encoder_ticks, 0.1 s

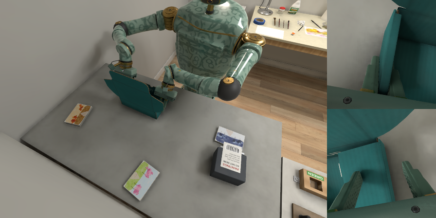R joints 87 49 -72 111 99 -100 79, 559 -199 86, 36 12 -93, 21 -98 -5, 66. L joints 101 12 -105 108 86 -107 148, 512 18 22, 53 10 -84, 20 -98 1, 10. Torso joints 229. Base. Camera 900 348 707, -47 -38 -80, -63 78 0
3042,2604,1229,3316,3171,916,2948,66,3193,2180,858,3278,3032,827,3729,10,229,0,0,2048

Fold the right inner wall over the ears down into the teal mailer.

2966,2635,1277,3321,3121,1046,2842,44,3180,2179,844,3272,3000,830,3735,9,228,0,0,2048
